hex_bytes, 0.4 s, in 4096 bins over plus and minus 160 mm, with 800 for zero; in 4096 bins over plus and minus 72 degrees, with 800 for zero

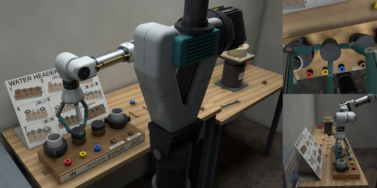R -250 685 969, 2 100 2, 100 -2 0, 52, tips 0 -30 199, 29 17 199, -27 18 199. Base. Camera 787, 1 47 88, 100 -1 0

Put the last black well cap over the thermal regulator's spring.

81B8048057E77FED2CCA08007F48008008008007F1802801800800800
